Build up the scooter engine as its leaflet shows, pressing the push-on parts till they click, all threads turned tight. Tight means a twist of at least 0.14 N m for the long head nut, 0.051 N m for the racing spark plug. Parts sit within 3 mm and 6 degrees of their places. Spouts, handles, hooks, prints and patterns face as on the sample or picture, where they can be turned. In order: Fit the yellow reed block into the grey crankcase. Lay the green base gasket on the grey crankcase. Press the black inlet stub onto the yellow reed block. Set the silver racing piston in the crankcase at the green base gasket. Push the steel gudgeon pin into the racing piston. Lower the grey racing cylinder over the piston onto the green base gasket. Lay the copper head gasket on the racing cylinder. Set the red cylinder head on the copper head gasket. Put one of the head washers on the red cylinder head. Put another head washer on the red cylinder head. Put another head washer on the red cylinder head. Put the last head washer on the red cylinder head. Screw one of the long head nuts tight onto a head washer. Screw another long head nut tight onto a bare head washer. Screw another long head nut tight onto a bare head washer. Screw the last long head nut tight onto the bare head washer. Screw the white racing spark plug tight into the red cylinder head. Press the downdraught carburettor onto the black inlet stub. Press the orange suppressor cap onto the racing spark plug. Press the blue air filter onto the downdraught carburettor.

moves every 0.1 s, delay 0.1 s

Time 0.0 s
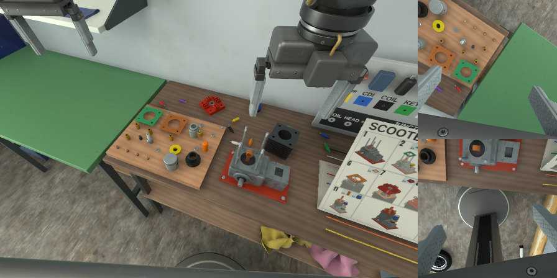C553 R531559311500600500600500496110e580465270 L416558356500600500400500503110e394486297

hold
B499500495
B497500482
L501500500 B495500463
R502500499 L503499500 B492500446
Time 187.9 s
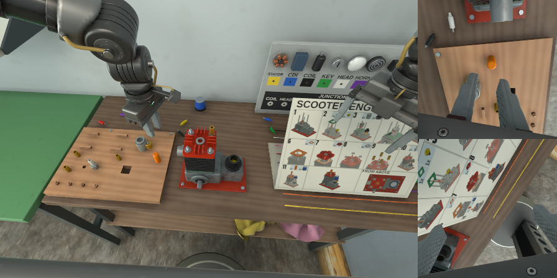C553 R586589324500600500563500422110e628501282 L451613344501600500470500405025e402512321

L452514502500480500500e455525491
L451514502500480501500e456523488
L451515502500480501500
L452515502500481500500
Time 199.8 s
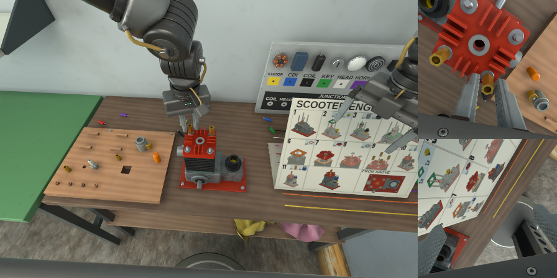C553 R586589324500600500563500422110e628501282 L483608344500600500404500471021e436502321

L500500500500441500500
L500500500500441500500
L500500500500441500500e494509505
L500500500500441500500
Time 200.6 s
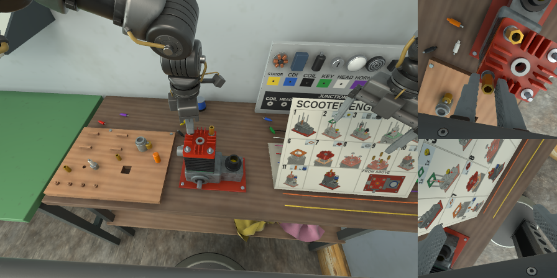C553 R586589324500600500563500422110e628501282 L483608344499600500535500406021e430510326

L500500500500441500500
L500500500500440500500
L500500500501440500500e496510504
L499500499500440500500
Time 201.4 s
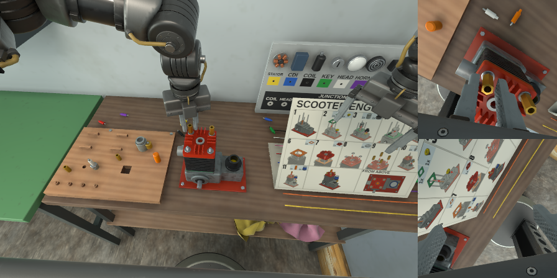C553 R586588324500600500563500422110e628501282 L483608344500600500590500544021e427518329

L500500500500441500500
L500500500500441500500e500500500
L500500500500440500500e501497499
L500500499500440500500
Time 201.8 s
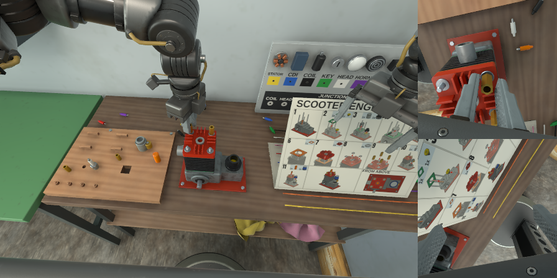C553 R586588324500600500563500422110e628501282 L483608344500600500528500596021e428517328

L500500499500440500500e499500500
L499500500500442500500e500499500
L499500500500450500500
L500500500500461500500
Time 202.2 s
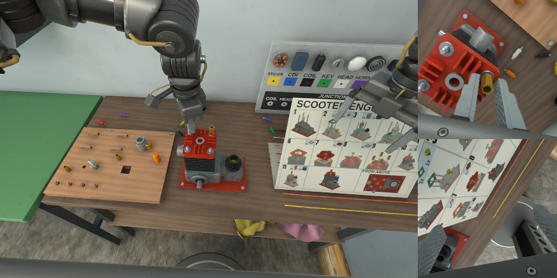C553 R586589324500600500563500422110e628501282 L483608344499600500448500586021e427518329

L500500500500477500500
hold
hold
L500500500500500500479
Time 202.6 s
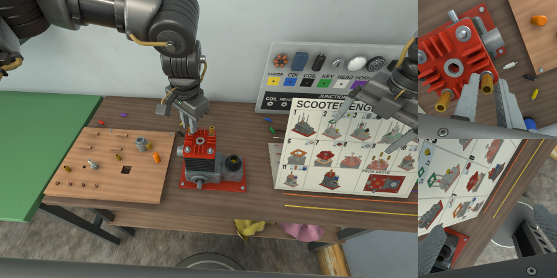C553 R586589324500600500563500422110e628501282 L483608344499600500427500568021e427519329

hold
hold
hold
hold
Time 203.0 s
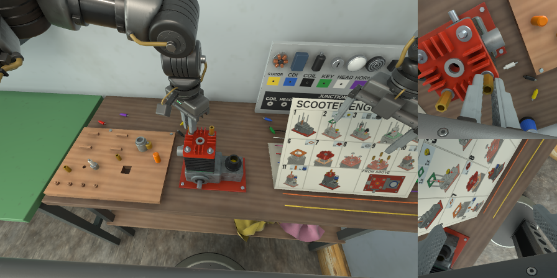C553 R586589324500600500563500422110e628501282 L483608344500600500427500568012e427519329

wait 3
L500500500500523500500e501492497
L500500500500546500500
L500500500500558500500
L500500500500560500500
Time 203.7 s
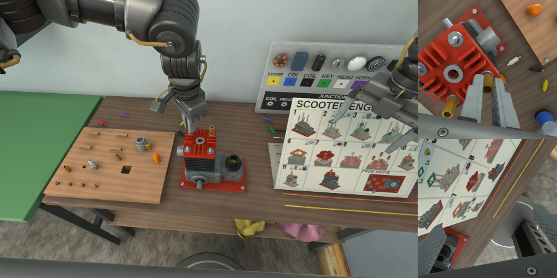C553 R586588324500600500563500422110e628501282 L483608344499600500459500591012e428516328

L500500500500560500500e504488495
L500500500500560500500
L500500500500559500500
L500500500500559500500e504488495
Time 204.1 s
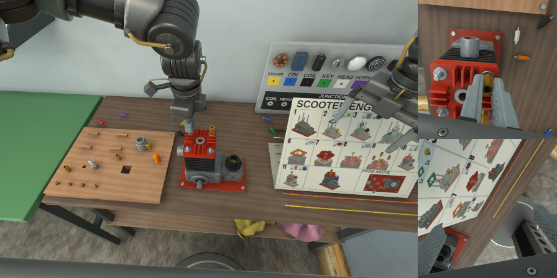C553 R586588324500600500563500422110e628501282 L483608344500600500541500591012e429512326

L500500500500559500500
L500500500500559500500
L500500500500560500500
L500500500500560500500e507489494
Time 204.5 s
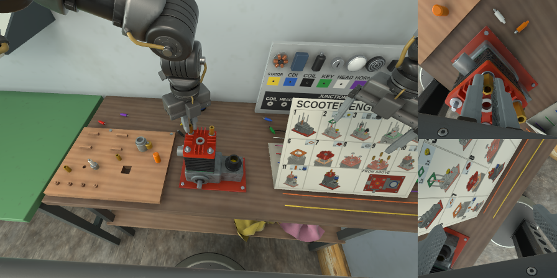C553 R586589324500600500563500422110e628501282 L483608344500600500595500532012e431508325

L500500500500560500500
L500500500500559501500
L500500500500559501500
L500500500500559500500e503496498
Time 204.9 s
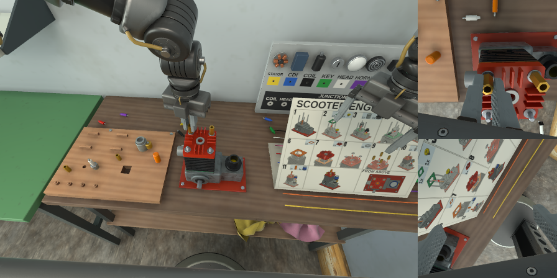C553 R586588324500600500563500422110e628501282 L483608344500600500587500451012e434504322

L500500500500559500500
L500500500500559501500e503497498
L500500500500559501500e501501500
L500500500500560501500
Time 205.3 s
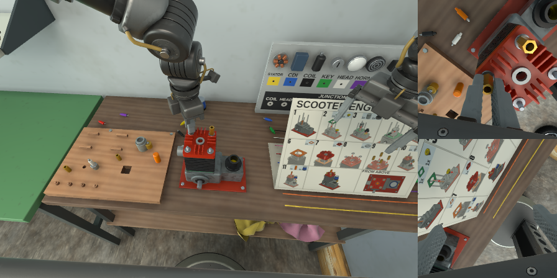C553 R586588324500600500563500422110e628501282 L483608344500600500522500403012e435503322

L500500500500560501500e500501501
L500500500500560501500
L500500500500559501500e500501501
L500500500500558500500
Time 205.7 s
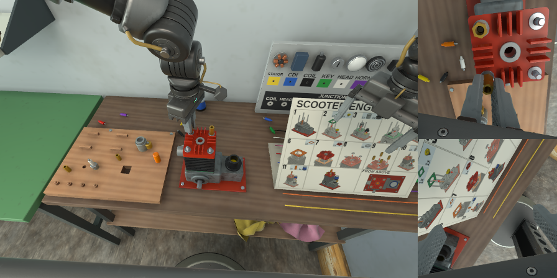C553 R586588324500600500563500422110e628501282 L483608344500600500443500418012e435503322

L500500500500549500500
L500500500500538500510
L500500500500521501509
hold
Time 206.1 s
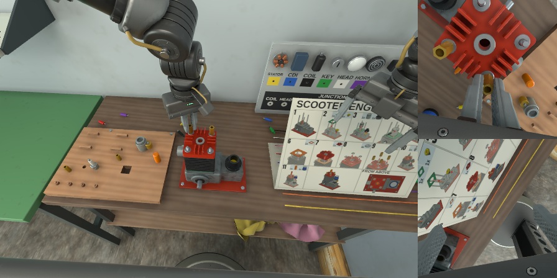C553 R586589324500600500563500422110e628501282 L483608344500600500405500468012e436502321

L500500500500501500500
hold
hold
L499500500500477500500
